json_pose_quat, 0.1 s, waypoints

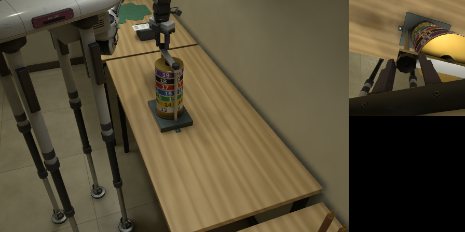R 453 -153 338, 0 0 -100, 12 -99 0, 42. Base. Camera -360 -1180 1034, 50 58 -65, 76 -65 0
{"arm": {"position": [0.453, -0.153, 0.338], "rotation": [0.001, -0.998, -0.061, -0.002], "gripper": 0.042}, "base": [0.000, 0.000, 0.000]}

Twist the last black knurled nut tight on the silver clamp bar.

{"arm": {"rotation": [0.001, -0.997, 0.083, -0.002], "gripper": 0.002}}
